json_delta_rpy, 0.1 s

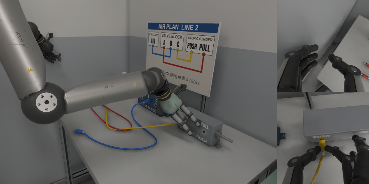R 521 -566 60, 48 -29 -83, -45 -89 5, 7, tips 0 -13 143, 23 78 145, 0 11 146, -23 77 145. L 576 276 214, 63 11 -77, 16 -99 -1, 24, tips 0 22 145, 23 -20 147, 0 -20 147, -23 -20 147. Base. Camera -152 -786 431, 80 50 -34, 53 -85 2

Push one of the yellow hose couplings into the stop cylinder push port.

{"right": {"position": {"x": 1.1, "y": -0.5, "z": -0.2}, "grip": 0.00, "thumb": {"thumb_x": 0.0, "thumb_y": 1.0, "thumb_z": 0.1}}, "left": {"grip": 0.20}}
